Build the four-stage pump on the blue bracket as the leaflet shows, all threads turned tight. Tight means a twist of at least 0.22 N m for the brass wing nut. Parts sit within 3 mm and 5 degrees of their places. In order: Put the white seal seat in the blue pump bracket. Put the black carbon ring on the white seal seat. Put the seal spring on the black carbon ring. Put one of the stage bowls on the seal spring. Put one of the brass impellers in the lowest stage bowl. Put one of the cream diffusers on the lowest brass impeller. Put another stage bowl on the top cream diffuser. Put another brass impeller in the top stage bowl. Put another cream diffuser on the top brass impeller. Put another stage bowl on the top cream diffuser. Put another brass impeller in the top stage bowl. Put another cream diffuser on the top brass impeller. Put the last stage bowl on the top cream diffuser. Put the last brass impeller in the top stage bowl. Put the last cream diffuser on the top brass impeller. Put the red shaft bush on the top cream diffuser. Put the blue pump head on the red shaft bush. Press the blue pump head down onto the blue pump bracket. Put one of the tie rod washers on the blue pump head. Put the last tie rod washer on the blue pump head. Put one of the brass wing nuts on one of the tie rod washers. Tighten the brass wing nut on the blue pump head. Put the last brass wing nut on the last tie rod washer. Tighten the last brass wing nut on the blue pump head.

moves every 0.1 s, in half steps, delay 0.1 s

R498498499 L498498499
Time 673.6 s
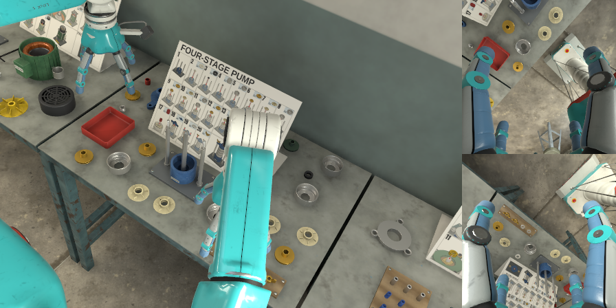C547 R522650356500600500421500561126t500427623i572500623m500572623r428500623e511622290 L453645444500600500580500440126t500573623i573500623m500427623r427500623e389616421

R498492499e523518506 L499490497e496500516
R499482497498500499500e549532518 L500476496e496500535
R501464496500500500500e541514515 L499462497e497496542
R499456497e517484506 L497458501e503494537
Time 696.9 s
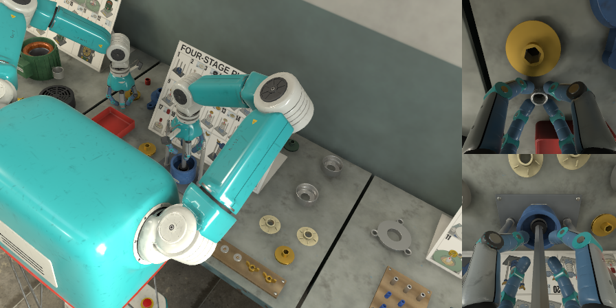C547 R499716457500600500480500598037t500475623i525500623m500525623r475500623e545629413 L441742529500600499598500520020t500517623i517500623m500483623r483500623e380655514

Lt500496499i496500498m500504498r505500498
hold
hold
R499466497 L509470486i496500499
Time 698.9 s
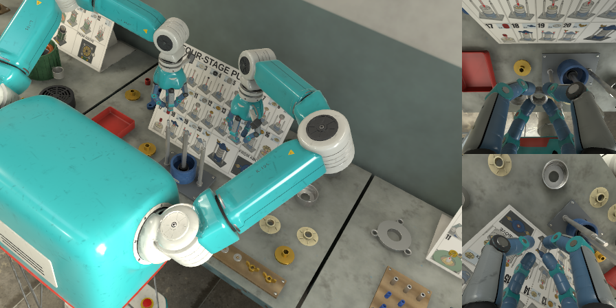C547 R536694452496599487417504556020t500483623i517500622m500516622r484500623e565633392 L486693478500600500598500520017t500515623i515500623m500484623r484500622e418628498

R568522482495462507500 L542486413
R569522481495462509500 L531496428
R570524483495462507500 L521500448
R569524485495464507500e515524488 L510500472
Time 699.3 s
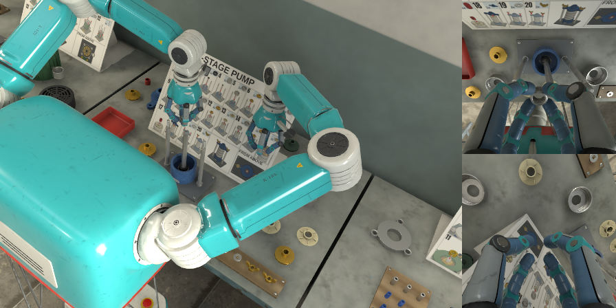C547 R553700447495598481404501528022t500482623i517500623m500518623r483500623e571641387 L496690459500600500598500519017t500515623i515500623m500484623r484500622e432625487

R568524484497464509500e512520490
R566526488497462509500 L499498497
R567530497497462509500 Li496499498r504499499
R564536506497464509500
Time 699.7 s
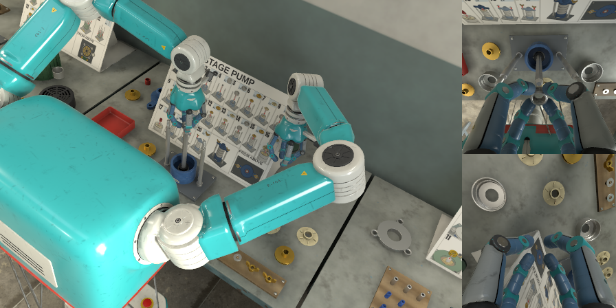C547 R566705445494597477400495504022t500482623i517500623m500518623r483500623e573645385 L497690457500600500598500520017t500515623i515500623m500484623r484500622e433624486

R560540516496464511500
R556542521496462511500
R556544523496462511500
R553546524498464512500
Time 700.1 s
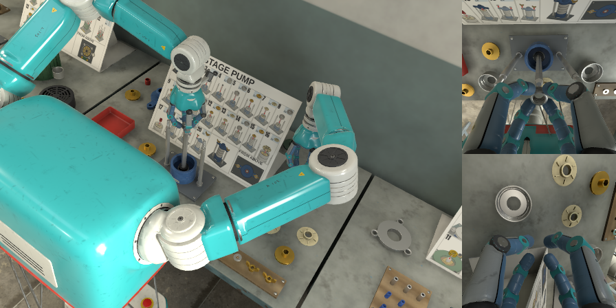C547 R580714448493596472403486478022t500482623i517500623m500518623r483500623e573653392 L497690457500600500598500520017t500515623i515500622m500484623r484500623e433625486

R551546523498466510500
R541542517499472508500
R529538513498480506500
R515522506499488502500
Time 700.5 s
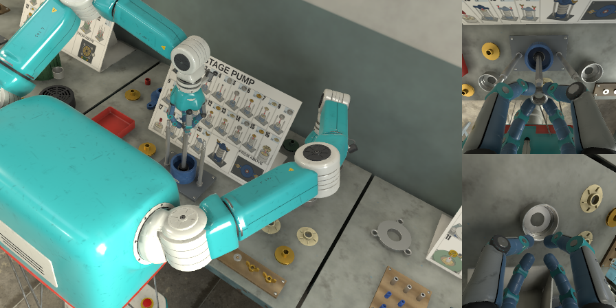C547 R591724452492594467413477456022t500482623i517500623m500518623r483500623e569663403 L497690457500600500598500520017t500515623i515500622m500484623r484500623e433625486

hold
hold
hold
L501510503
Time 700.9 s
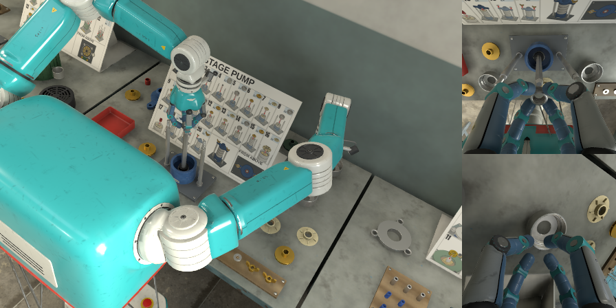C547 R593727453493594467416476452022t500482623i517500623m500518623r483500623e567666405 L497690457500600500598500520017t500515623i515500622m500484623r484500623e433624486

L503522503
L502522501
L498514499
L498510499
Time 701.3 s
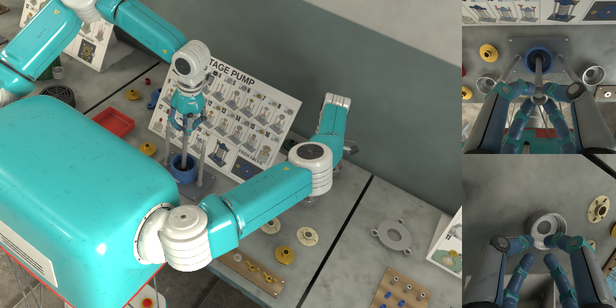C547 R593727453493594467416476452022t500482623i517500623m500518623r483500623e567666405 L498694458500600499598500520017t500515623i515500622m500484623r484500623e434627487

L498516499i497499499m500505498r504499498
L499536497
L499554497
L498566499i496499498r504499498
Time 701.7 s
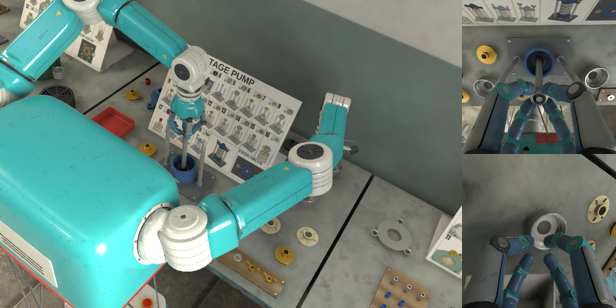C547 R593727453493594467416476452022t500482623i517500623m500518623r483500623e567666405 L498699458500600500598500520017t500515623i515500623m500485623r485500623e435628488

L499570497
L499556497
L501536498i497499499r504499499
L498516499i497499499r504499499
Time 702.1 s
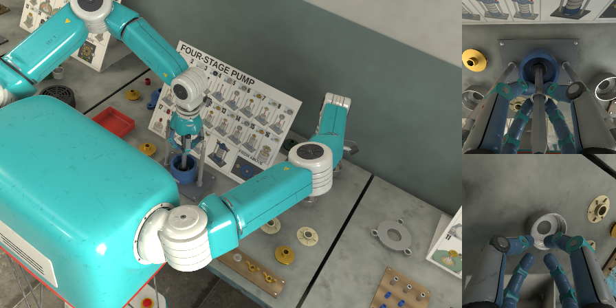C547 R593727453493594467416476452022t500482623i517500623m500518623r483500623e567666405 L498713458500600500598500520017t500515623i515500622m500485623r484500623e438635489

Li497499499r504499498
Li496499499r504499498
Li496499499r504499498
R498500499 Lt500498499i497499499m500504498r503499499
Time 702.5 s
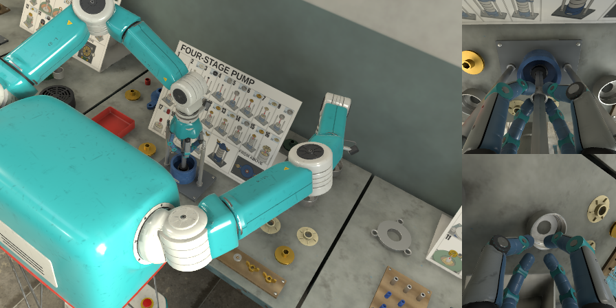C547 R593727453493594467416476452022t500482623i517500623m500518623r483500623e567666405 L498716458500600500598500520017t500515623i516500623m500485623r485500623e438636490

R498518499 L499498497t500499500i499500500m500501500r501500500
R499538497 Lt500501500i501500500m500499500r499500500
R499542497e497520503 L501500498t500502500i502500500m500498500r498500500
R498534499t500504500i497500500m500497500r504500500e495516507 Lt500503500i504500500m500497500r497500500
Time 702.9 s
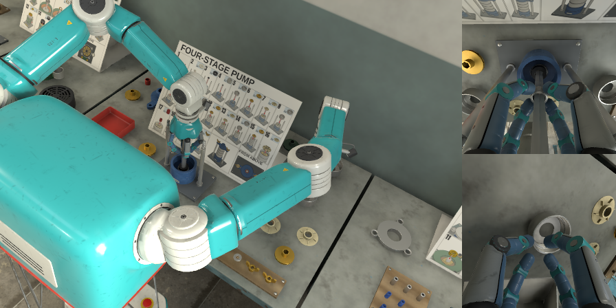C547 R593732453493594467416476452022t500482623i517500623m500518623r483500623e567669406 L498716458500600500598500520019t500516623i516500623m500484623r484500623e439636490

R498522499t500505500i496500500m500496500e496512505 Lt500504500i505500500m500495500r496500500
R499514497t500505500i496500500r505500500 Lt500505500i505500500m500495500r495500500
R499506497t500505500i496500500m500496500r505500500 L499496497
R498502499t500505500i496500500m500496500r505500500
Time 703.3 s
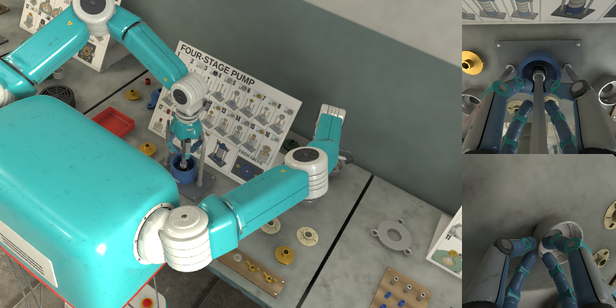C547 R593738453493594467416476452014t500488623i514500623m500514623r486500623e567671406 L498716458500600500598500520029t500521623i521500623m500479623r479500623e439636490

Rt500505500i495500500m500496500r505500500
Rt500500499i495500500m500495500r505500500
Rt500499500i500500499m500495500
Rm500494499r500500499
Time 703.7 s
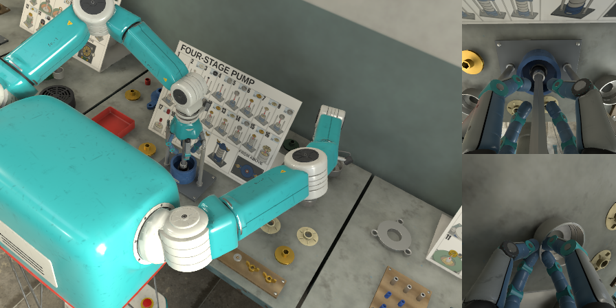C547 R592738453493594467416476452009t500490623i511500624m500512624r490500624e567672407 L498716458500600500598500520031t500523623i522500623m500478623r478500623e439636490

R499492497m500493499 L498492499
R489470494502502501500m500492499 L498464499
R478442490502504501500t500503498i497500499m500495497r505500498 L499432497t500501500i501500500m500499500r499500500
R461420479503506499500t500507496i492500496m500491494r510500495 L496406499
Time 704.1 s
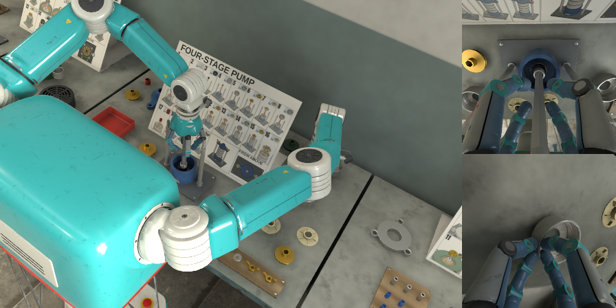C547 R591735452492594467415476452007t500489624i512500623m500509625r489500624e568670405 L498711458500600500598500520031t500523623i522500623m500478623r478500623e438635490

R444416473503508499500t500508496i491500496m500491493r511500495e524434445 L488394504
R434418470503510499500i492500496m500491494r510500495e520436446 L465406521500498500500
R430420470502510501500t500500502i500500502m500498501r502500501e513444454 L435432538
R424424481500510500500t500502502i499500502m500497501r503500501 L415472552500498500500e412476536
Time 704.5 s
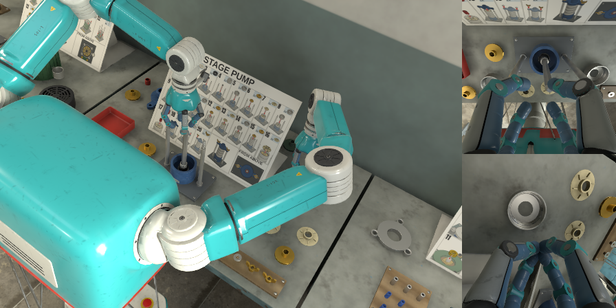C547 R579718447492595470412479457000t500493622i508500621m500506622r492500622e573657394 L493692461500600500598500520033t500523623i523500623m500477623r477500623e430626490

R419428496503510499500t500503500i497500501r505500500 L415506556502496501500e415492541
R413436511503510499500t500505499i495500500 L428546550e436516540
R411442521502510501500i493500499 L446578542500498500500e458532538
R410446524502510501500t500505498i494500497m500492496r509500496 L462596535500498500500
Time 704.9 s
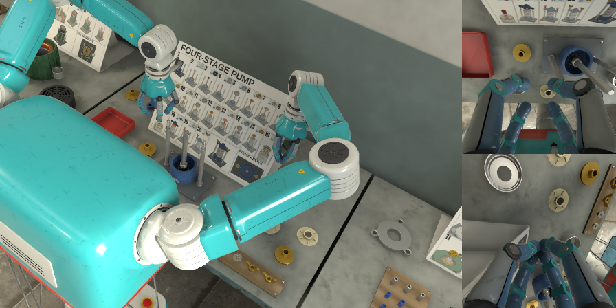C547 R559702448490596473409480464000t500493624i509500625m500507625r492500625e571646391 L475699473500600500597500522033t500523623i523500623m500477623r477500623e411626500

R410446524502510501500t500506497i492500495m500491495r510500495 L467600531
R410446524502510501500m500491495r510500495 L472598524500498500500
R407446526503510499500t500506497 L478590520500496500500
R407450526503510499500e463468536 L485572512
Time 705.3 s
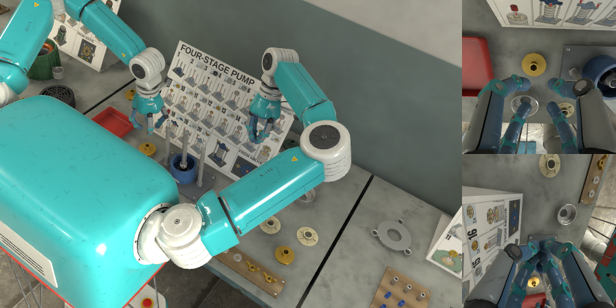C547 R543693453489596475407481470000t500494624i508500624m500506624r492500625e567641396 L470718478500600500597500524033t500523623i523500623m500477623r477500623e410634505

R407454526502510501500e458468538 L492552505
R404466524502510501500e458476540 L496526500
R399482525503510499500r509500495e457484542 L498508499
R404494522503510499500e458488540
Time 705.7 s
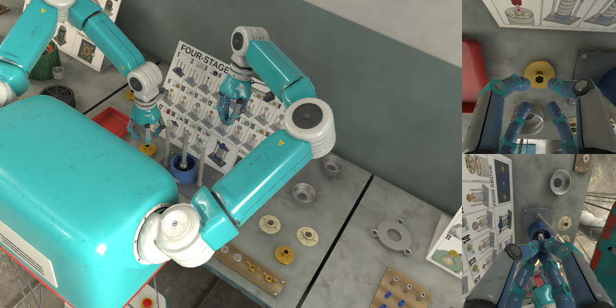C547 R522685459488597477404482476000t500494624i508500624m500506624r492500625e559635404 L468728480500600500597500525033t500523623i523500623m500477623r477500623e411640507

R414502520502508501500i493500497m500492496e461494537
R431508515502506501500e467500531
R449508511502504501500t500505497e475500523
R473504505i493500496
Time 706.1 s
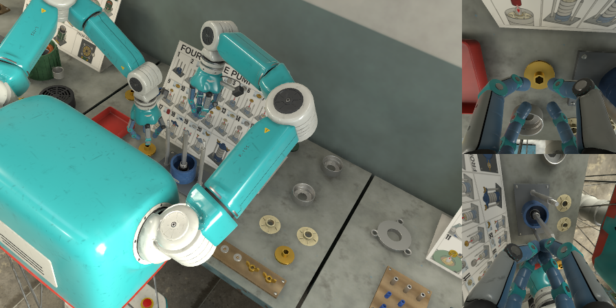C547 R505686464487597479403483481000t500494624i508500624m500506625r492500625e550634412 L468728480500600500597500525033t500523623i523500623m500477623r477500623e411640507

Rm500493495
Rr508500495
hold
R503498497i494500497m500493496r508500496
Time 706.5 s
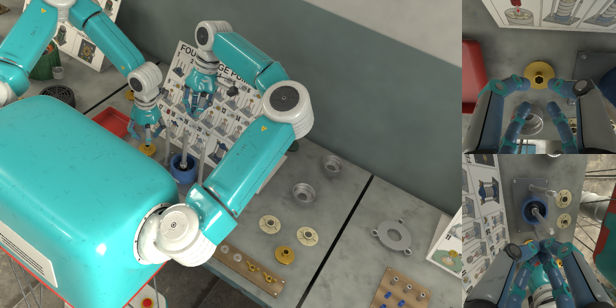C547 R503687464487597480403483482000t500494624i508500624m500506624r492500624e548634414 L468728480500600500597500525033t500523623i523500623m500477623r477500623e411640507

R528496489t500500498i498500498m500498498r503500497
R557496478t500493499i505500499m500507499r494500499
R581510472499500502500t500488499i510500499m500513499r489500499
R591526467497500501500t500489500i509500500m500512500r489500500e554518452
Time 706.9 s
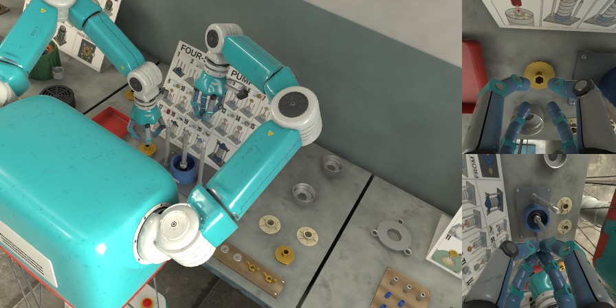C547 R511687461486597480403483482005t500490623i510500623m500509623r490500623e552634410 L468728480500600500597500525033t500523623i523500623m500477623r477500623e411640507

R596532465497500501500r492500500e553520447
R598532466497500501500t500498500r497500500e548522450
R597534468497500501500m500501500e543524454
R598534470497500501500e537526456
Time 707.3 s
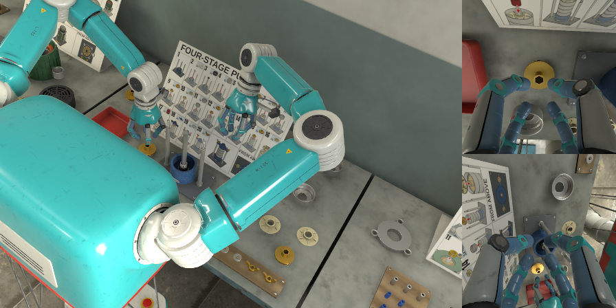C547 R532694454485596478404481482024t500481623i518500623m500519623r481500623e564639400 L468728480500600500597500525033t500523623i523500623m500477623r477500623e411640507

R598532470497500501500e532524460
R598534470497500501500m500499500
R596534469497500501500t500501500r501500500
R598534472497500501500
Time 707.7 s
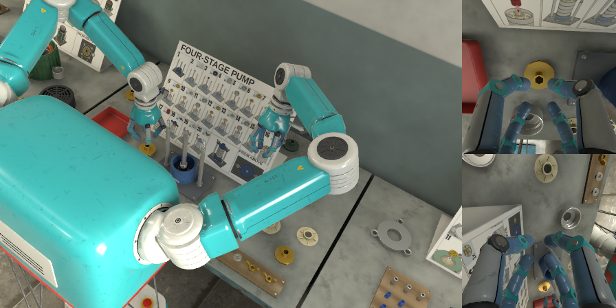C547 R553702448483596476404479483024t500481623i518500623m500519623r481500623e571644390 L468728480500600500597500525033t500523623i523500623m500477623r477500623e411640507

R598538483497500501500
R594544494e507528505
R590552510498500499500
R585556523497500501500
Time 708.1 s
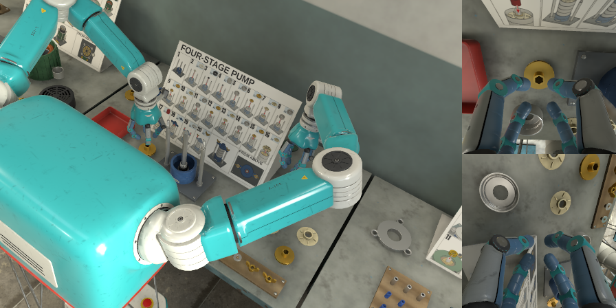C547 R574711445482595474404477483022t500482623i518500623m500518623r482500623e574651387 L468728480500600500597500525033t500523623i523500623m500477623r477500623e411640507

R575558528
R565554526498500499500
R549546518
R530538511
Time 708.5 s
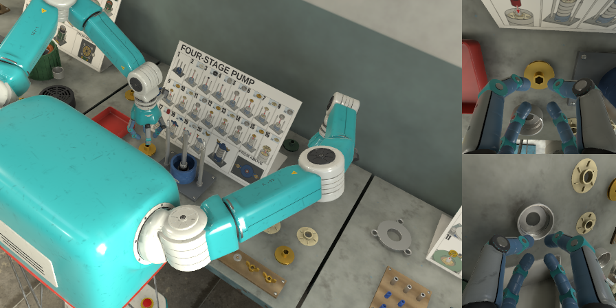C547 R590723450481594472404475484022t500482623i518500623m500518623r482500623e571662399 L468728480500600500597500525033t500523623i523500623m500477623r477500623e411640507

R515520506
R504504501500500500500
hold
hold
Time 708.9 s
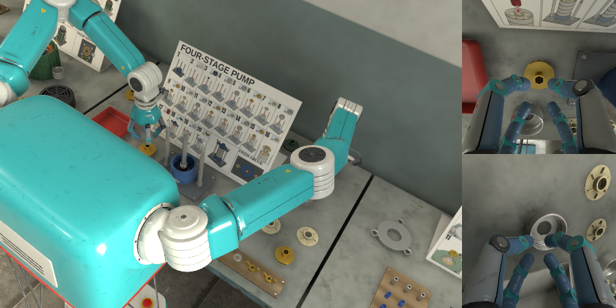C547 R593728451481594472404475484022t500482623i518500623m500518623r482500623e569667404 L468728480500600500597500525033t500523623i523500623m500477623r477500623e411640507

R497520501
R496540500
R496544499
R499534497t500503500i496500500m500496500r504500500
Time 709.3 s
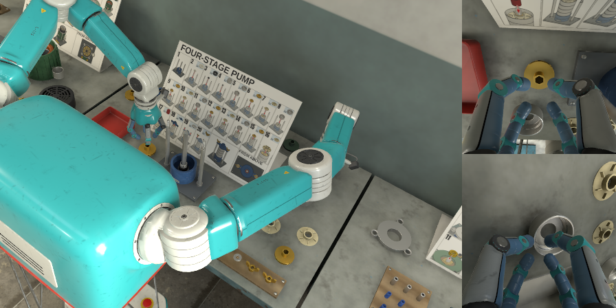C547 R593734452481594471404475484022t500482623i518500623m500518623r482500623e568671405 L468728480500600500597500525033t500523623i523500623m500477623r477500623e411640507

R498522499t500504500i495500500r505500500
R498514499t500504500i495500500m500495500r505500500
R500506500t500504500i494500500m500495500r505500500
Rt500504500i494500500m500495500r505500500
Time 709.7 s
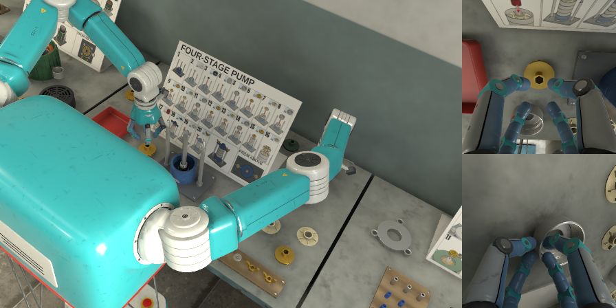C547 R593738452481594471404476484014t500486623i514500623m500514623r486500623e568673405 L468728480500600500597500525033t500523623i523500623m500477623r477500623e411640507

R498498499t500504501i494500500m500495500r505500500
R499498497t500504501i494500500m500494500r506500500
Rt500499500i493500499m500494499r501500499
Rt500503499i495500498m500496498r504500498
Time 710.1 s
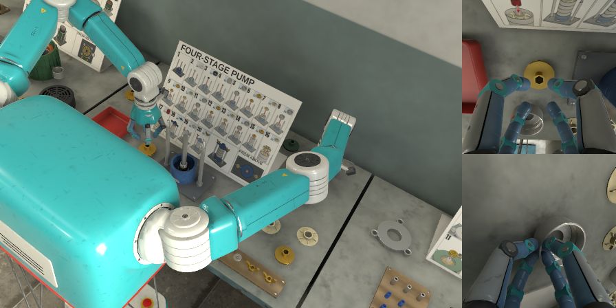C547 R593739452481594472404476484007t500490624i509500625m500510624r490500624e568674405 L468728480500600500597500525033t500523623i523500623m500477623r477500623e411640507

Rt500507496i491500494m500492495r509500495
R501492498t500508496i490500494m500491494r511500494
R499484497t500506497i492500495m500493496r510500495
R498472499e501480498
R498466499e500476500
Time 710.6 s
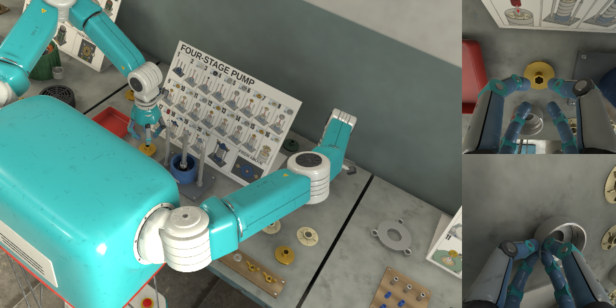C547 R593736452481594472404476484005t500491623i508500624m500509623r490500624e568672405 L468728480500600500597500525033t500523623i523500623m500477623r477500623e411640507

R496460500m500492496
R492464499t500506497i491500495r511500495
R494474498t500507496i490500494m499490495r512500494
Ri489500494
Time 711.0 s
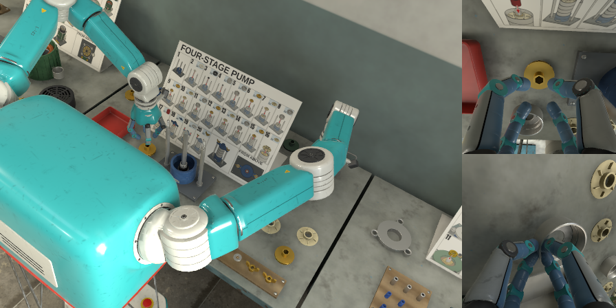C547 R592730452481594472404476484005t500491623i508500624m500509623r490500624e568668404 L468728480500600500597500525033t500523623i523500623m500477623r477500623e411640507

hold
R498496499
R494492498
R483468494
R470442489
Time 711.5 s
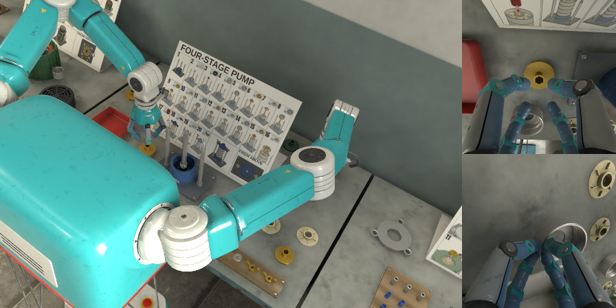C547 R591730452481594472404476484005t500491623i508500624m500509623r491500624e569667403 L468728480500600500597500525033t500523623i523500623m500477623r477500623e411640507

R447426483501500498500
R426426475503500499500e521438444
R416428473503500499500e514440445
R411430476503500499500e506448460
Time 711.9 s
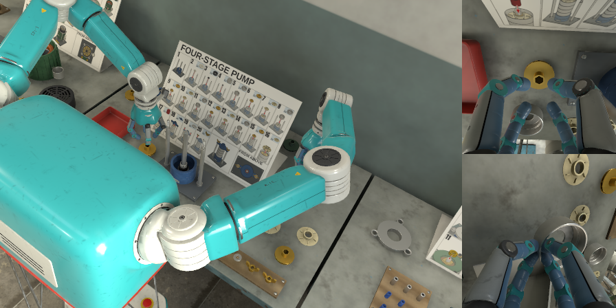C547 R581717449482595473404477484005t500491623i508500624m500509623r491500624e573656394 L468728480500600500597500525033t500523623i523500623m500477623r477500623e411640507

R407434491i490499494m499490494r512499493e496458482
R405438508502500501500i490499494m499490494r512499493e488464504
R403442520503500499500i490499494m499490494r512499493e481466517
R403444526i490499495m499491495r512499494
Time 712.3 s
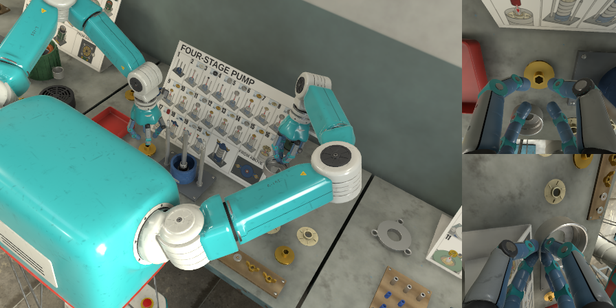C547 R562704447483595475404479483004t500491623i508500623m500509623r491500623e573646388 L468728480500600500597500525033t500523623i523500623m500477623r477500623e411640507

R402444528i490499495m499491495r512499494
R402446528503500499500i490499495m499491495r512499494
R403448526i489499494m499490495r512499494e462466539
R403452526503500499500i490499494m499490495r512499493
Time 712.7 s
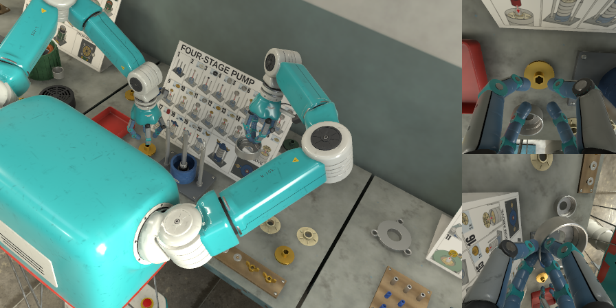C547 R541693453485596476404480483005t500491623i508500624m500509623r491500624e567640396 L468728480500600500597500525033t500523623i523500623m500477623r477500623e411640507

R398464529503500499500i490499494m498490495r512499493
R396480528i490499494m498490494r512499493
R401492525503500499500i490499494m498490494r512499493e453488547
R409498522i490499494m498490494r512499493e453488542
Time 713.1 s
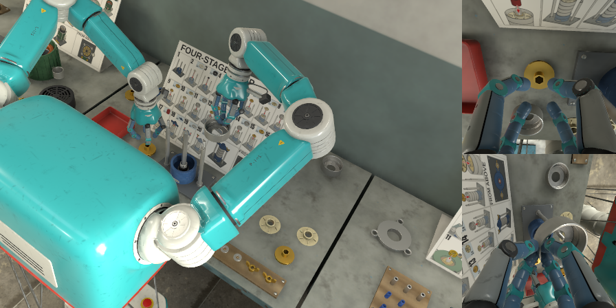C547 R520686460486597478403482482005t500491623i508500624m500509623r491500623e557635406 L468728480500600500597500525033t500523623i523500623m500477623r477500623e411640507

R426504515i490499495m498491495r512499494e462494535
R447506510502500501500i490499495m498491495r512499494e474500525
R472504507i490499495m498491495r512499494
Ri490499494m498491495r512499493
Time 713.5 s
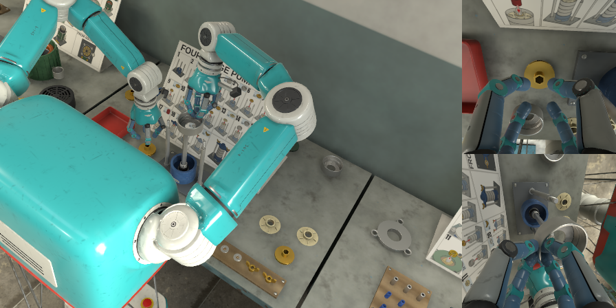C547 R504687464487597479403483482005t500491623i508500624m500509623r491500624e549634413 L468728480500600500597500525033t500523623i523500623m500477623r477500623e411640507

Ri490499494m498491495r512499493
Ri490499494m498491495r512499493
R499498497i490499494m498491495r512499493
R499508497496500505500i490499494m498491495r512499493
